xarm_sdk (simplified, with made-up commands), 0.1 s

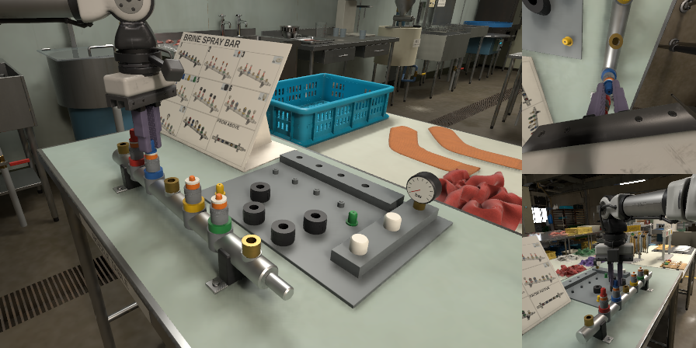R 580 170 128, -1 0 -100, -98 -22 1, 14. Base. Camera 262 -335 351, 70 56 -45, 63 -78 1
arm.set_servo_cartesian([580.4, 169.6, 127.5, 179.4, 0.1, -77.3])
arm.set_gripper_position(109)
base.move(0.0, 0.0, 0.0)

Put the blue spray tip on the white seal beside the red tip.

arm.set_servo_cartesian([580.2, 169.5, 126.5, 179.3, 0.0, -77.3])
arm.set_gripper_position(248)
